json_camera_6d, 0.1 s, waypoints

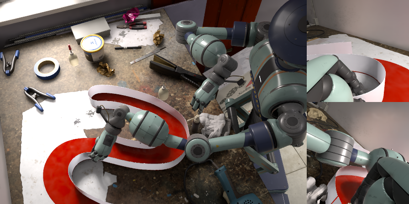R 186 37 1296, -18 67 72, -68 45 -58, 0, tips 21 44 80, 18 48 125, 6 43 75, -10 40 67. L -245 211 1302, -52 48 71, 11 -78 61, 0, tips 15 -39 124, 23 -52 125, 6 -52 124, -10 -41 61. Camera 2206, 0 -54 -84
{"right": {"position": [0.186, 0.037, 1.296], "rotation": [0.711, 0.597, -0.372, -0.680, 0.448, -0.580], "gripper": 0.000, "thumb": [0.021, 0.044, 0.080], "index": [0.018, 0.048, 0.125], "middle": [0.006, 0.043, 0.075], "ring": [-0.010, 0.040, 0.067]}, "left": {"position": [-0.245, 0.211, 1.302], "rotation": [-0.850, -0.392, -0.352, 0.106, -0.782, 0.614], "gripper": 0.000, "thumb": [0.015, -0.039, 0.124], "index": [0.023, -0.052, 0.125], "middle": [0.006, -0.052, 0.124], "ring": [-0.010, -0.041, 0.061]}}

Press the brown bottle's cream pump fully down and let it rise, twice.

{"right": {"position": [0.185, 0.039, 1.297], "rotation": [0.711, 0.595, -0.376, -0.680, 0.443, -0.584], "gripper": 0.000, "thumb": [0.021, 0.045, 0.080], "index": [0.017, 0.048, 0.124], "middle": [0.006, 0.043, 0.075], "ring": [-0.010, 0.040, 0.067]}, "left": {"position": [-0.246, 0.214, 1.304], "rotation": [-0.848, -0.395, -0.353, 0.110, -0.783, 0.612], "gripper": 0.000, "thumb": [0.016, -0.050, 0.120], "index": [0.022, -0.049, 0.123], "middle": [0.005, -0.049, 0.123], "ring": [-0.010, -0.042, 0.057]}}
